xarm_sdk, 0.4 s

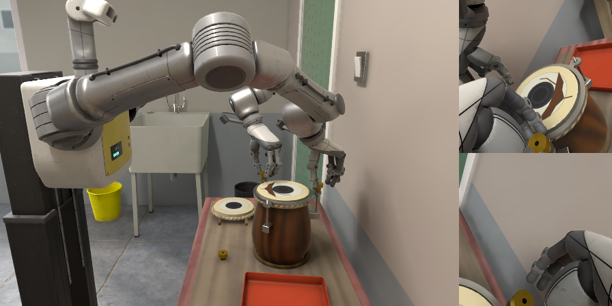R 706 -21 244, 0 0 -100, 87 50 0, 39, tips 14 22 135, 26 76 136, 7 76 135, -11 44 71. L 544 66 242, 0 0 -100, -72 69 0, 21, tips 16 -32 134, 26 -68 136, 7 -70 135, -11 -47 60. Base. Camera 481 -928 595, -4 96 -28, 100 4 -1
right.set_servo_cartesian([705.9, -20.9, 243.6, -179.9, 0.1, 119.9])
right.set_gripper_position(316)
right.move_thumb(13.8, 21.7, 134.7)
right.move_index(25.8, 76.4, 135.5)
right.move_middle(6.7, 76.4, 135.3)
right.move_ring(-10.6, 43.5, 71.1)
left.set_servo_cartesian([544.0, 66.1, 242.1, -180.0, 0.1, -133.9])
left.set_gripper_position(170)
left.move_thumb(15.5, -32.1, 133.9)
left.move_index(25.7, -68.2, 135.5)
left.move_middle(6.7, -69.8, 134.9)
left.move_ring(-10.8, -47.1, 60.2)
base.move(0.0, 0.0, 0.0)

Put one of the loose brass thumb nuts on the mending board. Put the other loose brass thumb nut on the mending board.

right.set_servo_cartesian([706.6, -48.3, 243.1, -180.1, -0.1, 120.0])
right.set_gripper_position(283)
right.move_thumb(14.3, 25.8, 133.6)
right.move_index(25.7, 75.7, 135.3)
right.move_middle(7.0, 76.1, 135.5)
right.move_ring(-10.6, 43.4, 70.6)
left.set_servo_cartesian([544.4, 65.5, 242.3, -180.0, 0.0, -133.9])
left.set_gripper_position(50)
left.move_thumb(10.6, -42.0, 131.1)
left.move_index(24.8, -63.6, 133.6)
left.move_middle(6.4, -66.7, 133.4)
left.move_ring(-10.8, -46.4, 60.3)
base.move(0.1, 0.0, 0.0)
